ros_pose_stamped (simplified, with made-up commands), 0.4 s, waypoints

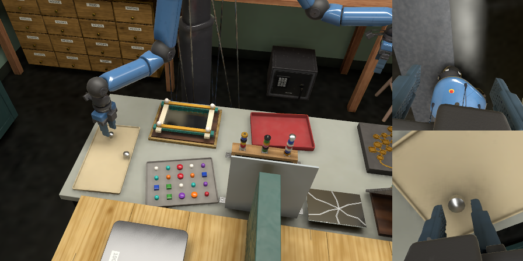R 188 -609 52, 0 1 -100, 54 -84 -1, 36. L 547 528 170, 0 0 -100, 57 -82 0, 94. Base. Camera 1187 -816 1078, -58 36 -73, 53 85 0
right_pose: {position: {x: 0.1884, y: -0.6094, z: 0.0519}, orientation: {x: -0.960, y: -0.281, z: -0.001, w: 0.003}}
right_gripper: {position: 0.0356}
left_pose: {position: {x: 0.5466, y: 0.5278, z: 0.1696}, orientation: {x: 0.954, y: 0.301, z: 0.001, w: 0.000}}
left_gripper: {position: 0.0940}
base: {forward: 0.0000, left: 0.0000, turn_left: 0.000}

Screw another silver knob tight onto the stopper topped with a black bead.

right_pose: {position: {x: 0.1874, y: -0.6078, z: 0.0224}, orientation: {x: -0.960, y: -0.281, z: 0.000, w: -0.001}}
left_pose: {position: {x: 0.5465, y: 0.5278, z: 0.1696}, orientation: {x: 0.954, y: 0.301, z: 0.001, w: 0.000}}
base: {forward: 0.0000, left: 0.0001, turn_left: 0.000}
